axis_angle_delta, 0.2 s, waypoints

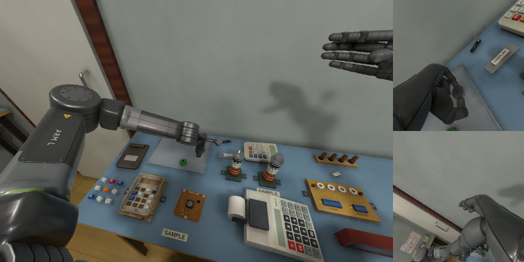R 461 -113 505, -20 98 -3, 98 20 -1, 96, tips 15 -12 123, 21 106 124, 4 106 125, -13 107 122, -28 104 102. L 542 187 40, 0 -1 -100, -100 -5 0, 14, tips 18 -26 107, 17 -66 108, 6 -45 63, -10 -42 57, -22 -42 52. Camera 104 31 568, 70 28 -65, 36 -93 -2

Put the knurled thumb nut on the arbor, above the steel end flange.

right position: 0.0 0.0 0.0; rotation: -0.16 -0.98 -0.15 0.1
left position: -0.7 -2.5 4.3; rotation: 0.01 0.00 -1.00 5.4; gripper: 0.0; thumb: 0.0 -0.9 -0.3; index: 0.2 1.1 -0.5; middle: 0.0 0.0 0.0; ring: -0.1 0.0 0.0; little: 0.0 0.0 -0.1
